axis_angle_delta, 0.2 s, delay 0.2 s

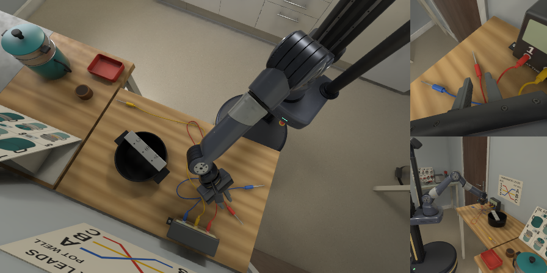R 637 98 66, 11 69 -71, 99 -15 0, 26. Base. Camera 696 -11 751, -27 -14 -95, -67 74 7

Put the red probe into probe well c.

position: -0.1 0.7 -0.9; rotation: 0.06 0.03 1.00 2.9
base: 0.0 0.0 0.0
